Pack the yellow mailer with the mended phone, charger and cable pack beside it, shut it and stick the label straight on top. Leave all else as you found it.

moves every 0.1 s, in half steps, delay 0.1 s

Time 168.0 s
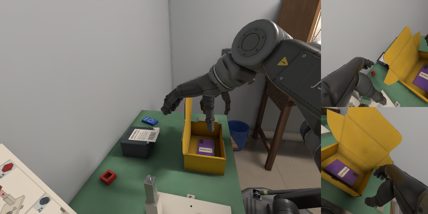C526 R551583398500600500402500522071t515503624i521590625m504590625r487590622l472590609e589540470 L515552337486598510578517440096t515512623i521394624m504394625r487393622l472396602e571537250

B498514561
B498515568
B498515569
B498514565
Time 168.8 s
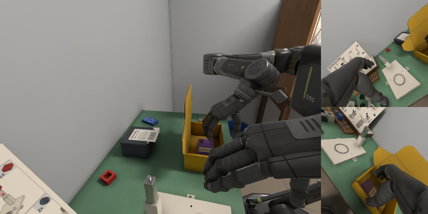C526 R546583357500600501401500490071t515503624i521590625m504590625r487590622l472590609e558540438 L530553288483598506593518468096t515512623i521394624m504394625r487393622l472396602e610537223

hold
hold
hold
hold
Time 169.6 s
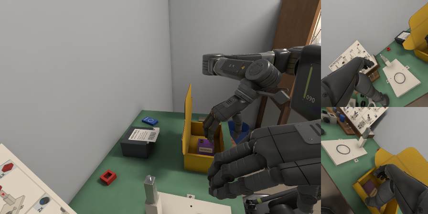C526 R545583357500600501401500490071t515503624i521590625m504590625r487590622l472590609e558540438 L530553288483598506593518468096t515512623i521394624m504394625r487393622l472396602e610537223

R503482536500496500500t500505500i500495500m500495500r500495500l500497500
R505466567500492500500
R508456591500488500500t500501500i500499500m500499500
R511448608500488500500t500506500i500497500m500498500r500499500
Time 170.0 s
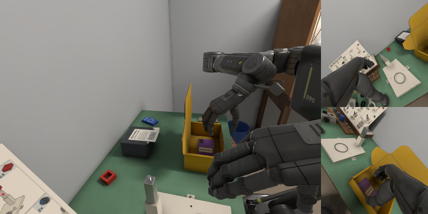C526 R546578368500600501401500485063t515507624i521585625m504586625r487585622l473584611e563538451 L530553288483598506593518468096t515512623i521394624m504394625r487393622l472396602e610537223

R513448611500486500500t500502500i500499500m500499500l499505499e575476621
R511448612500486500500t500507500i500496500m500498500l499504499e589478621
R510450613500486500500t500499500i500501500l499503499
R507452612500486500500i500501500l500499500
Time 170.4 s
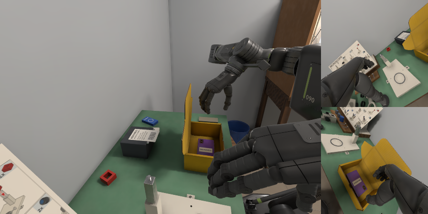C526 R548569389500600500403500476057t515512625i521583625m504584625r487585622l473586610e579535473 L530552288483598506593518468096t515512623i521394624m504394625r487393622l472396602e611537223

R500454617500484500500
R488462617500482500500l499503499
R473472614502480499500m500501500l499505498
R450486607502478499500
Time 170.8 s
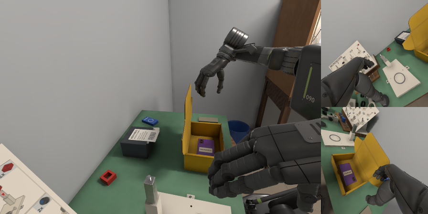C526 R546561411500600500406500465060t515509625i521585625m504584625r487585622l473583611e601536489 L531552288483598506593518468096t515512623i521394624m504394625r487393622l472396602e611537223

R431502595500478500500
R414520578500478500500
R404532562500478500500e488514496
R396544548501476502500e466514486
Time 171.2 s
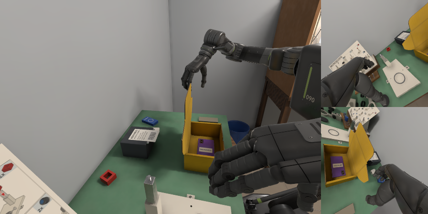C526 R531564427500600499413500451061t515509625i521585625m504585625r487585622l473584611e606539491 L531552288483598506593518468096t515512623i521394624m504394625r487393622l472396602e611537223

R395552540501478502500
R399558530501478502500
R401560525501480502500
R400564520501480502500
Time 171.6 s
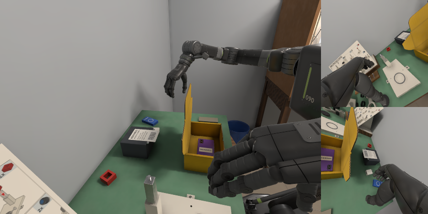C526 R511575434500600500421500439061t515509625i521585625m504585625r487585622l473584611e596543486 L530552288483598506593518468096t515512623i521394624m504394625r487393622l472396602e610538223

R403568517501478502500
R404572516501478502500
R403570514501480502500
R409566512501482502500
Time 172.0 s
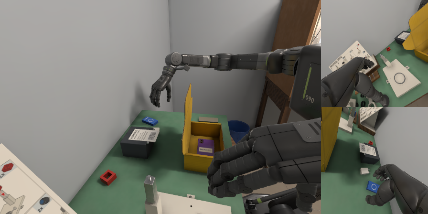C526 R492588438500600499430500429061t515509625i521585625m504585625r487585622l473584611e582549475 L530552288483598506593518468096t515512623i521394624m504394625r487393622l472396602e610538223

R417560510503482501500
R433550510503484501500
R449536505501488502500
R470520504501492502500
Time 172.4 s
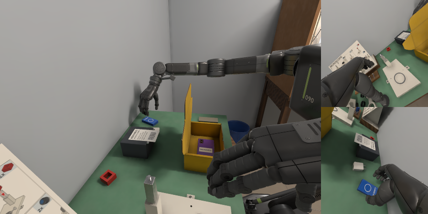C526 R478599440500600500437500422061t515509625i521585625m504585625r487585622l473584611e568551458 L530553288483598506593517468096t515512623i521394624m504394625r487393622l472396602e610538223

hold
R498498501
hold
hold
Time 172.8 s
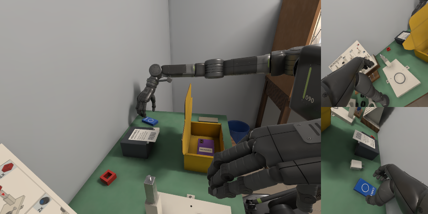C526 R477600440500600500439500421061t515509625i521585625m504585625r487585622l473584611e565551454 L530552288483598506593518468096t515512623i521394624m504394625r487393622l472396602e611538223

R502498499
hold
R503508501
R504524502
R504540502
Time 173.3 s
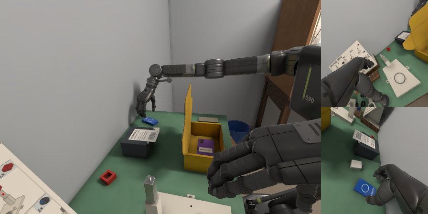C526 R477601440500600500439500421061t515509625i521585625m504585625r487585622l473584611e565552454 L530552288483598506593518468096t515512623i521394624m504394625r487393622l472396602e611538223

R503546501
R503544501
R503538501
R503526501
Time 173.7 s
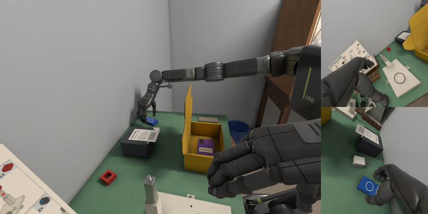C526 R477610440500600500439500421061t515509625i521585625m504585625r487585622l473584611e565555451 L530553288483598506593518468096t515512623i521394624m504394625r487393622l472396602e611538223

hold
hold
hold
hold
hold
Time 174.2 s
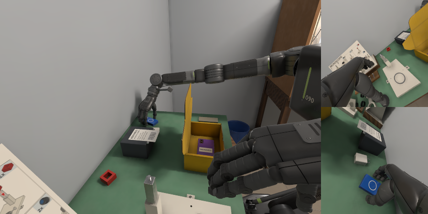C526 R477612440500600500439500421061t515509625i521585625m504585625r487585622l473584611e565556451 L530552288483598506593518468096t515512623i521394624m504394625r487393622l472396602e611538223

hold
R501496502
hold
R503496501
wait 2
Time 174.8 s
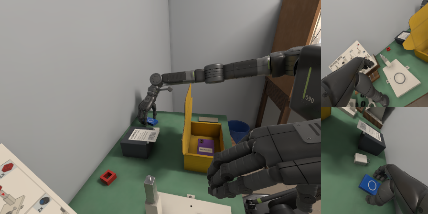C526 R477612440500600500439500421061t515509625i521585625m504585625r487585622l473584611e565556451 L530553288483598506593518468096t515512623i521394624m504394625r487393622l472396602e611538223

Rt500503500i500497500m500497500r500497500
Rt500505500i500495500m500495500r500495500l499502499
Rm500495500l499502499
Rt500504500i500495500m500495500r500495500l499502498
Rt500504500i500495500m500495500r500495500l499503498
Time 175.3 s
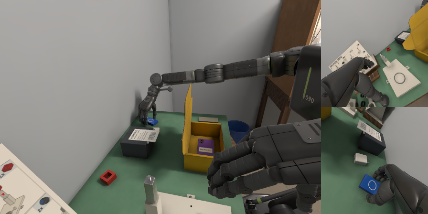C526 R477612440500600500439500421052t515513625i521580625m504580625r487581622l473582611e565556451 L530552288483598506593518468096t515512623i521394624m504394625r487393622l472396602e611538223

Rt500504500i500495500m500495500r500495500
Rt500504500i500495500m500495500r500495500l500498499
Rt500504500i500495500m500495500r500495500l500495500
Rt500499500i500495500m500495500r500495500l500494500
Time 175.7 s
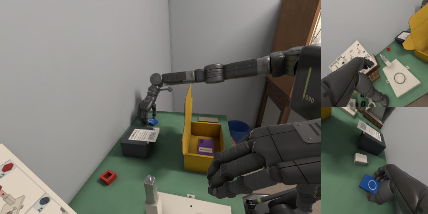C526 R477612440500600500439500421043t515517625i521575625m504575626r487575622l473583609e565556451 L530552288483598506593518468096t515512623i521394624m504394625r487393622l472396602e611538223

Rt500504499i500498499m500499499r500495500l500492500
Rt500512498i500496499m500499499r500497500l500491500
Rt501520497i500495499m500499499
Rt500519496i500493499m500497499r500497499
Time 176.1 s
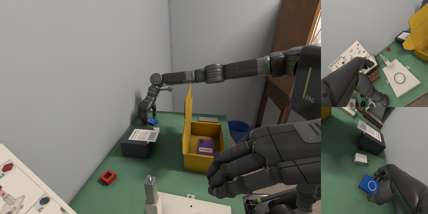C526 R477612440500600500439500421041t516517624i521573625m504573625r487572622l472574609e565556451 L530552288483598506593518468096t515512623i521394624m504394625r487393622l472396602e611538223

Rt500518496i500491498m500495499l500497500
Rt499517497i500490498
hold
Rt499517497
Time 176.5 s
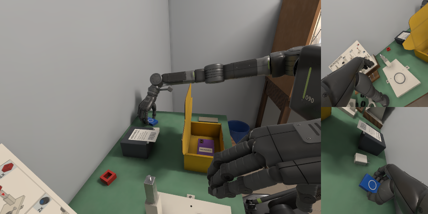C526 R477612440500600500439500421040t516519624i521573625m504573625r487572622l472570609e565556451 L530552288483598506593518468096t515512623i521394624m504394625r487393622l472396602e611538223

hold
R503490501
R503476501e502484508
R510454501500502500500
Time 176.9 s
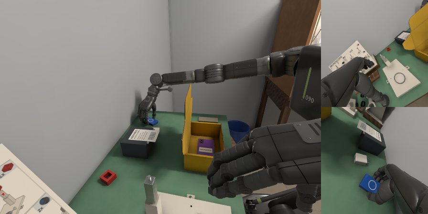C526 R477611440500600500439500421040t516518624i521573625m504573625r487572622l472570609e565555452 L530553288483598506593518468096t515512623i521394624m504394625r487393622l472396602e611538223

R522434501500506500500
R542428500500510500500
R563432500498514501500
R578438498498516501500
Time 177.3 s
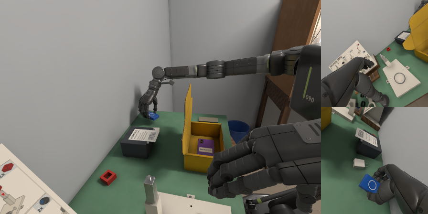C526 R482600440500600501435501424040t516518624i521573625m504573625r487572622l472570609e574552466 L530553288483598506593518468096t515512623i521394624m504394625r487393622l472396602e611537223

R594442497497520499500
R602442495499520498500e589474582
R609442495499522498500
R609442495500522500500
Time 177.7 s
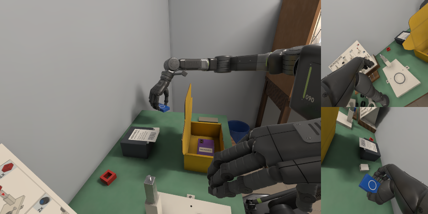C526 R500589439500600500426500433040t516518624i521573625m504573625r487572622l472570609e591548483 L530553288483598506593518468096t515512623i521394624m504394625r487393622l472396602e611537223

R609444495499524498500
R608444493499524498500
R607442487499524498500t498518496r501497499
R604442479500524500500
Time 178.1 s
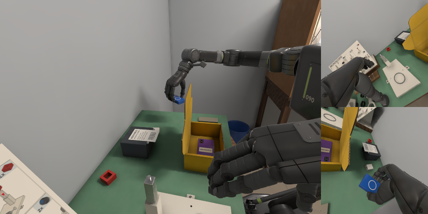C526 R520579438500600500416500446040t516518624i521573625m504573625r487572622l472570609e608543491 L530552288483598506593518468096t515512623i521394624m504394625r487393622l472396602e611538223

R602444464499528498500
R595452448499530498500
R578460425499532498500e496476500
R561474407499532498500e451482485
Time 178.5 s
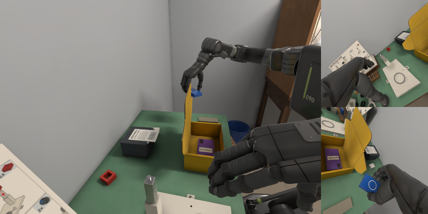C526 R539569431500600500407500463040t515519624i521573625m504573625r488573622l472570609e615539494 L531552288483598506593518468096t515512623i521394624m504394625r487393622l472396602e611537223

R539488390499532498500e405486466
R520502383499532498500
R503514381500532500500
R492526386500532500500
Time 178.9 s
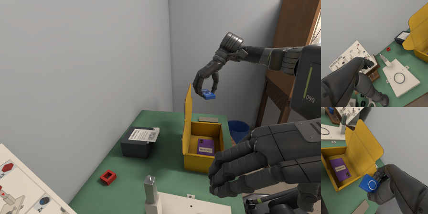C526 R546567410500600500401500483040t515519624i521573625m504573625r488573622l472570609e594537485 L531552288483598506593518468096t515512623i521394624m504394625r487393622l472396602e610538223

R480538389498532501500
R472544395497530499500
R467550399499528498500e403516381
R468554400500528500500e417500382
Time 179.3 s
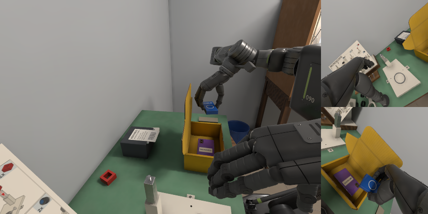C526 R542575389500600500400500504040t515519624i521573625m504573625r488573622l472570609e570540463 L530552288483598506593518468096t515512623i521394624m504394625r487393622l472396602e610538223

R467554403500528500500t500517497r500497499e432492382
R470550411498526501500e447488392
R478538432498520501500e465484414
R486524457499514503500e479490438
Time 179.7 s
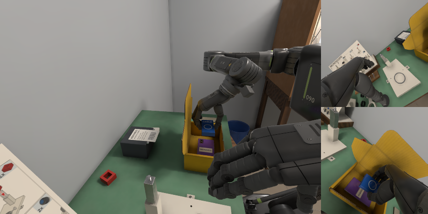C526 R536585370501600500402501522040t515519624i521573625m504573625r487573622l472570609e559538442 L530553288483598506593518468096t515512623i521394624m504394625r487393622l472396602e610538223

R495510480e490496468
hold
hold
hold
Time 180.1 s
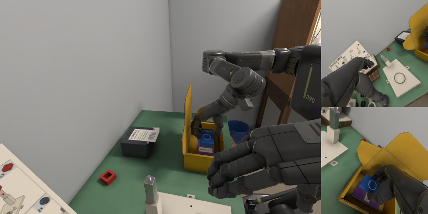C526 R534588366500600500404500526040t515518624i521573625m504573625r487573622l472570609e558537439 L530552288483598506593518468096t515512623i521394624m504394625r487393622l472396602e610537223

R501498502
R500510504
R500524504500498500500
R501544506
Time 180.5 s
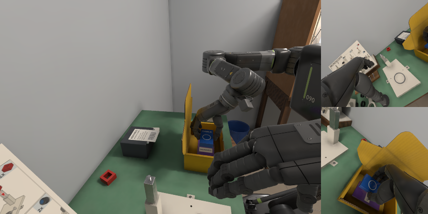C526 R534590366500600500403500526040t515518624i521573625m504573625r487573622l472570609e558539439 L530553288483598506593518468096t515512623i521394624m504394625r487393622l472396602e610537223

R502556503
R502566503
R501564502
R501552502t501518496e501526495
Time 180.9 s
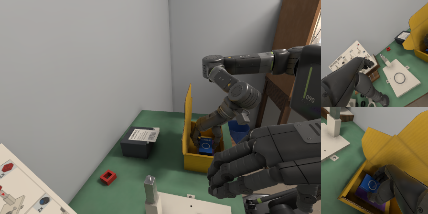C526 R534602366500600500403500525040t515518624i521573625m504573625r487573622l472570609e558546439 L530553288483598506593518468096t515512623i521394624m504394625r487393622l472396602e610537223

R503536501e500514496
R503524501
R501518502t500513498i500493499m500496499r500498500
R501510502t500504500i500498500m500499500r500499500
